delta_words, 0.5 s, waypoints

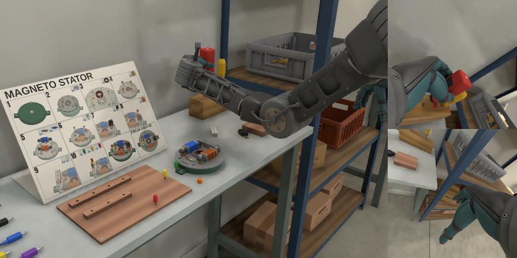R 542 421 1070, 0 100 0, -27 0 96, 96, tips 15 -12 123, 21 106 124, 4 106 125, -13 107 122. L 46 324 1308, 69 13 71, 72 -4 -69, 35, tips 1 -22 122, 20 -71 126, 4 -73 126, -12 -75 122. Base. Camera 529, 0 41 91, 100 -1 0

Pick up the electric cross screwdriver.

R right 0 tipaway 0 L up 13 tipaway 0 close 15t515456482i500528490m500516494r500505499 B500500500
